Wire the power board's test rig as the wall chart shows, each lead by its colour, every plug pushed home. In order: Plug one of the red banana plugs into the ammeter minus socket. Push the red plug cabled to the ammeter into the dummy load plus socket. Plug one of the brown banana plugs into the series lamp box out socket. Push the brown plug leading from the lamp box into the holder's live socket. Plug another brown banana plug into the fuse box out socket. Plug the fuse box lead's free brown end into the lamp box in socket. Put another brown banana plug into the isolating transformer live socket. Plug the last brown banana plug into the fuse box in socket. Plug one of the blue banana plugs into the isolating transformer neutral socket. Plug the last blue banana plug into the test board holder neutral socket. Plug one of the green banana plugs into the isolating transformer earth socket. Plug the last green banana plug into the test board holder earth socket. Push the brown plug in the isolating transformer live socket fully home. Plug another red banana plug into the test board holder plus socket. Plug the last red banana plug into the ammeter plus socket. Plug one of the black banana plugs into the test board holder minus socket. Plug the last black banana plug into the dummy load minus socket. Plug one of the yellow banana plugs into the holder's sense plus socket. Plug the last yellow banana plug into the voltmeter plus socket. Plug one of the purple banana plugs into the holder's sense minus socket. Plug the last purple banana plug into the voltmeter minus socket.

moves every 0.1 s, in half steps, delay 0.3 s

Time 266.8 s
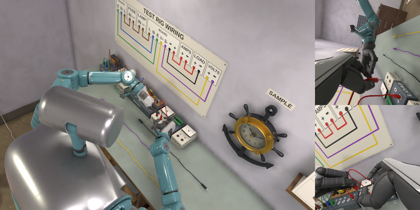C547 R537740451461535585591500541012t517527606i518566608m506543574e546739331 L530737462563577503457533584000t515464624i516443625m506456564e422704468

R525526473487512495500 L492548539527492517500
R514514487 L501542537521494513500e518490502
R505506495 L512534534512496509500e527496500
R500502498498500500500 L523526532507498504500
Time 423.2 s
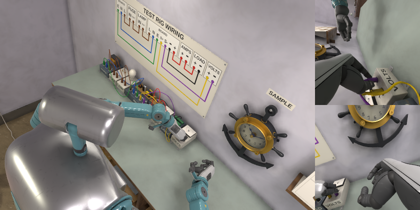C547 R581750400476550583596500528013t517527606i517567608m506544574e563720281 L568764443546582533434507575000t514463623i516443626m506455563e461724447

Lt501512501i499489499m500503507
L498500500t501517501i498483499m500502509
Lt501518501i499481500
Lt500515500i499490500m500499505
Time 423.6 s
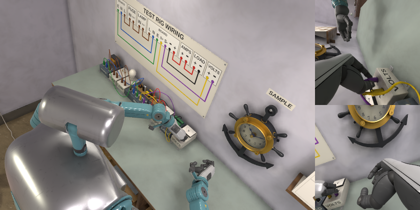C547 R582750400476550583596500528020t517523606i517571608m506544574e563720281 L568764443546582533434507575000t514464624i517443626m506455564e461723447

R499500498 L495500503t500515500i500497500
R497498495497498497500 L489494502t500515500i500501500
R497494487493496496500 L482482498t499515501
R497492477491496496500 L475470494t498514501
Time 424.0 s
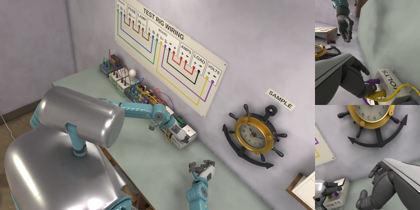C547 R582750400476550583596500528025t517519606i516574607m506544574e563720281 L569763442547582533434507575018t516473623i515425625m506457573e461723447

R495490468487496493500 L463460491t498512501
R492488465485494492500 L452456486t499503500
R493486463485492492500 L433454486501500502500t499498500
R493486461485492492500 L421456487t500493500
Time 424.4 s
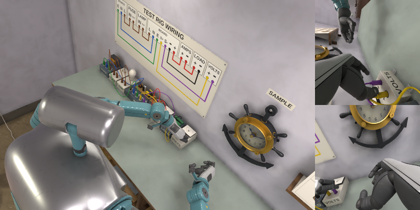C547 R581749397475554581595499530025t517519606i516574607m506544574e564717279 L566759441547582533434507575029t516485624i515425625m506456575e458723449

R493486463485494492500 L414464489503500505500t500493500e437488532
R494490468485494492500 L416476490504500507500t500494500e439486528
R496492476489496493500 L433490490504500507500
R498494483493496496500 L454498493504500507500
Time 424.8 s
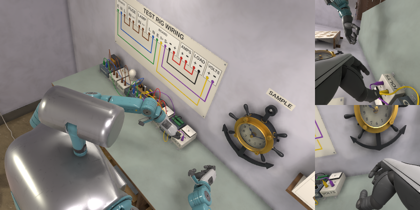C547 R580747389475563573594497534025t517519606i516574607m506544574e565709273 L553749438546582534434506575031t515487624i515426625m506456575e448723455

L478500497
R500500498
L500502500
hold
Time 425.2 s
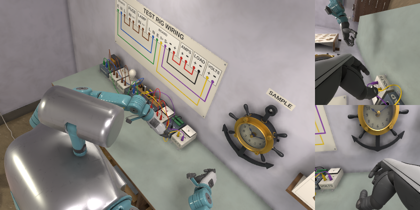C547 R578745383476570567593495538025t517519606i516574607m506544574e565703269 L538746436543582537434500575025t515481624i515426625m506456575e438721460

hold
L500500500
hold
hold
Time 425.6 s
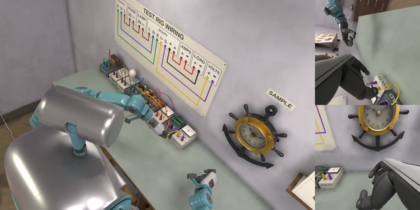C547 R579745383476570567592496538025t517519606i516574607m506544574e565703269 L537746436542583537434500575025t515481624i515426625m506456575e437721460

hold
hold
hold
hold
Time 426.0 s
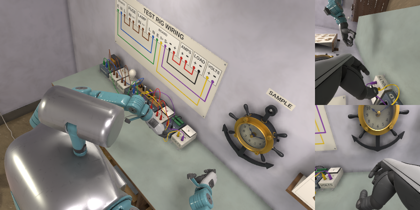C547 R579745383476570567592496538025t517519606i516574607m506544574e565703269 L537746436542583537434500575025t515481624i515426625m506456575e437721460

done
